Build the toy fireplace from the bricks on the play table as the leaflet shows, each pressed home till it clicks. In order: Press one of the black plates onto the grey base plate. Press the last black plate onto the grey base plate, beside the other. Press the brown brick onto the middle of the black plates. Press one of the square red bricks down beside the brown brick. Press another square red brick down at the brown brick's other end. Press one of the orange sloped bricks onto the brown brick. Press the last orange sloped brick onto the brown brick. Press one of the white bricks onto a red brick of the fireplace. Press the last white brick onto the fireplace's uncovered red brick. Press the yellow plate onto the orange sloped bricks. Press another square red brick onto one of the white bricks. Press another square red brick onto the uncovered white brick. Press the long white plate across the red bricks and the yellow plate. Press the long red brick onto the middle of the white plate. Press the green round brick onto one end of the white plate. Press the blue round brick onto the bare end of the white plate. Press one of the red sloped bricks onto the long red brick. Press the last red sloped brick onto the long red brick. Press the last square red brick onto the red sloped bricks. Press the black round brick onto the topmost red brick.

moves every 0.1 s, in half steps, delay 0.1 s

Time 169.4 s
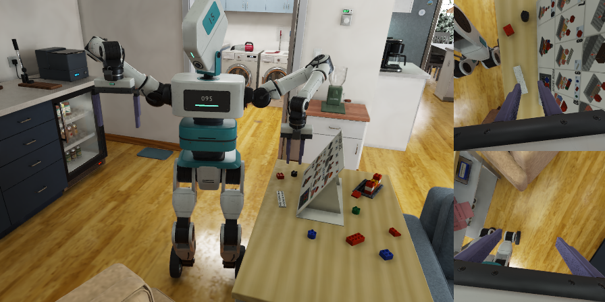C525 R407610536500600500400500503128e372550602 L579665570504600505599497483040e615567623

L467604489493490503500
L473604491495490504500
L481600493495492504500
L489594495495492504500
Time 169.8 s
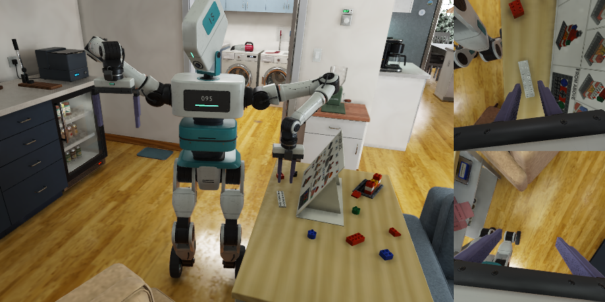C525 R407610536500600500400500503128e372550602 L573685568502600503599499490040e620582614

L495574497495492501500
L497550498
L498524499497498501500
hold
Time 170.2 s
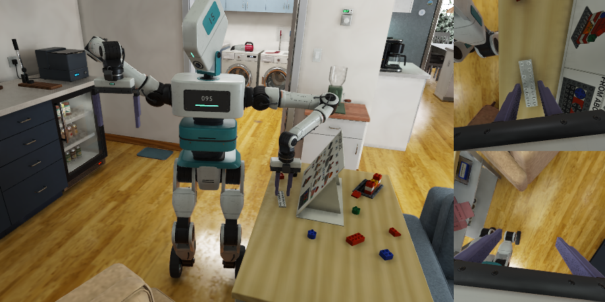C525 R407610536500600500400500503128e372550602 L572700568500600500600500495040e623605616

hold
hold
L499510497
L498518496500502500496
